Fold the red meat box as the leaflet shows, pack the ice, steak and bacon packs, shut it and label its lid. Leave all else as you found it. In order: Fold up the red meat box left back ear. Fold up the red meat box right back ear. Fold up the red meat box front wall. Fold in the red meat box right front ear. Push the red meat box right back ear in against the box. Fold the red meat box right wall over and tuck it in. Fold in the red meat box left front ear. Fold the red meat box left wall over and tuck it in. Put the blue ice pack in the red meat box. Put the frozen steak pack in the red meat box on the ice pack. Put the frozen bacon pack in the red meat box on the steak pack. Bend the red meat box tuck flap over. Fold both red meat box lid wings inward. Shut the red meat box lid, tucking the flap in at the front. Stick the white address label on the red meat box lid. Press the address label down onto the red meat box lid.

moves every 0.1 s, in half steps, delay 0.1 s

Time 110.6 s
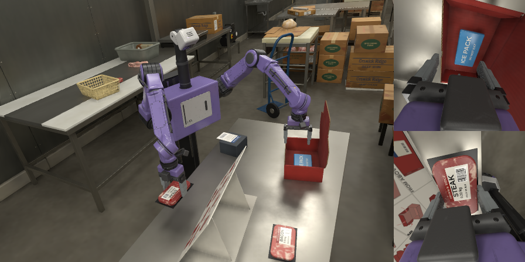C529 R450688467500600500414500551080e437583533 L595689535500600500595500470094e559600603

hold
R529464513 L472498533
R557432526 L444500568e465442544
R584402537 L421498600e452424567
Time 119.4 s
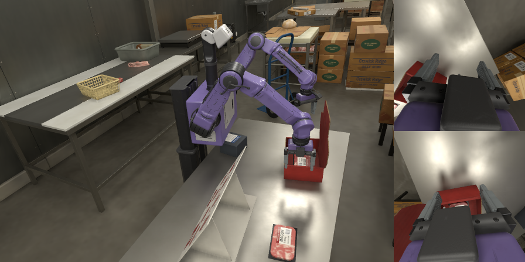C529 R582693490500600500405500531094e519586505 L627689602500600500597500524094e569587641

R435510362e453512429
R435510362e455516433
R435508362498502502500e457518435
R435508362
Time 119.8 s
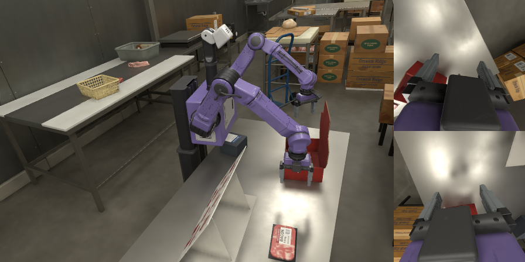C529 R571695466500600501405500532094e510589491 L627689602500600500597500524094e569587641

R435508362498504502500
R435510362
R435510362
R435508362e462540440
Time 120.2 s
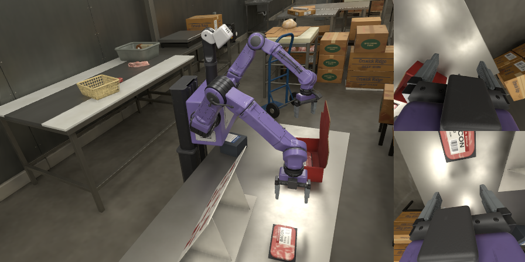C529 R560696444500600500406500533094e504593482 L627689602500600500597500524094e569587641

R435508362500502500500
R441508377
R457506415
R477504455
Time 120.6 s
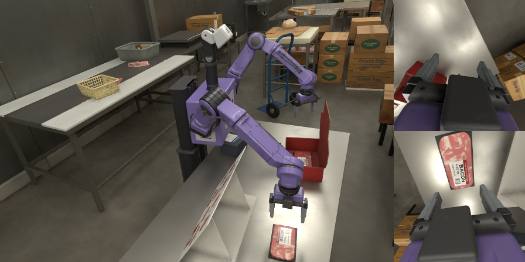C529 R551698425500600501406500534094e498599474 L627689602500600500597500524094e569587641

hold
hold
hold
hold
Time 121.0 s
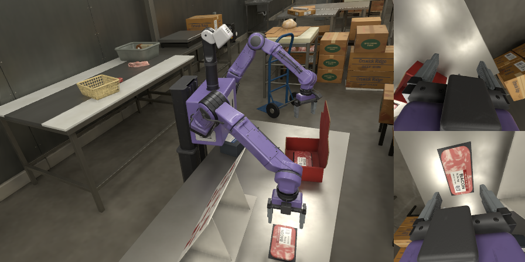C529 R550698423500600500406500534094e498600473 L627689602500600500597500524094e569587640

R495526489500500500496
R490550481
R488572479
R492578481
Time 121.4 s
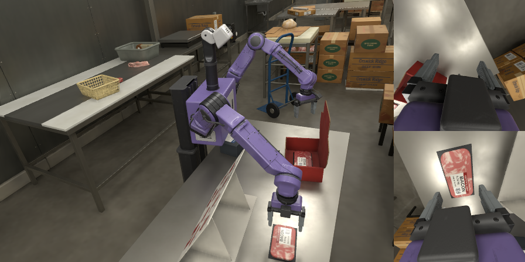C529 R549702422500600500406500534090e499601472 L627689602500600500597500524094e569587640

R495576489e513540475
R496570496e512536479
R498558500e508530483
R500544500
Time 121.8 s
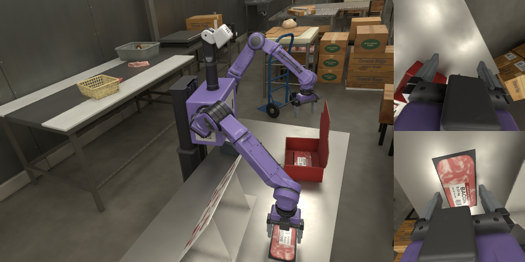C529 R548714420500600501406499534090e501608468 L627689602500600500597500524094e569587640

R500526500
hold
hold
hold
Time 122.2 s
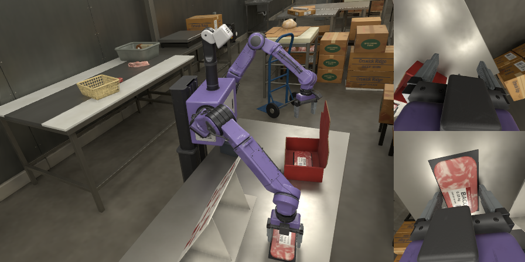C529 R548718420500600500406500534090e502611466 L627689602500600500597500524094e569586640

hold
hold
R500500500500500500495
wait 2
R500500500500500500495
